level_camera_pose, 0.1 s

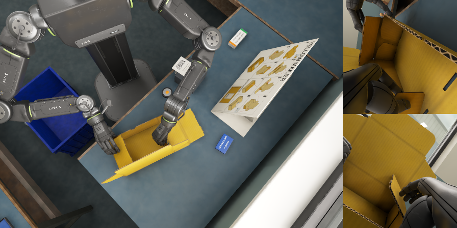R -225 953 133, 35 84 -42, 32 -53 -79, 73, tips 12 -4 104, 18 82 105, 3 81 105, -10 82 102, -24 82 89. L -29 999 143, 23 85 -47, 87 3 49, 0, tips 13 -30 104, 14 -40 104, 5 -38 53, -9 -36 47, -18 -35 43. Base. Camera 1045, 1 96 26, 100 -1 0
R444738283535584458532447421073t500500500i500500500m500500500r500500500l500500500 L493750286523585453587503549000t500500500i500500500m500500500r500500500l500500500 B500500500

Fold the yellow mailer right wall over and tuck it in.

R445739283534588467540454421070t500502500i500499501m500499500 L493751286523585453587503549000t502475490i506526484l501501501
